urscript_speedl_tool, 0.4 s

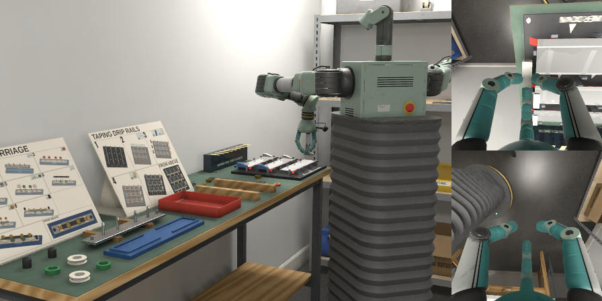R 761 387 2722, 2 100 -6, 86 2 51, 37, tips 0 -27 146, 23 14 147, -23 13 146. L 373 443 2744, -2 100 7, 0 7 -100, 15, tips 0 17 146, 14 -8 146, -13 -7 145. Base. Camera 505, 0 16 99, 100 0 0

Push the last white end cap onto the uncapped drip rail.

speedl(in_tool([0.000, -0.001, 0.000, 0.00, 0.00, 0.00]), a=5) # right
rq_move(188) # right
set_thumb([0.000, 0.000, 0.000]) # right
set_index([0.000, 0.000, 0.000]) # right
set_middle([0.000, 0.000, 0.000]) # right
speedl(in_tool([-0.001, 0.002, 0.029, -0.01, -0.01, 0.00]), a=5) # left
rq_move(254) # left
set_thumb([0.000, 0.000, 0.000]) # left
set_index([0.000, 0.000, 0.000]) # left
set_middle([0.000, 0.000, 0.000]) # left
set_base([0.000, 0.000, 0.000])
